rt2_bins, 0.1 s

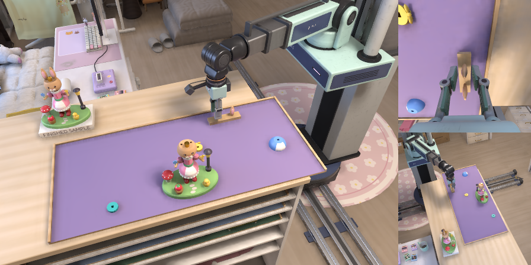R 601 221 895, 0 0 -100, 0 -100 0, 29. Base. Camera 879 1042 1669, -17 -68 -71, -96 29 -4

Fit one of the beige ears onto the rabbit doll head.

0 128 128 128 128 128 128 177 128 128 128
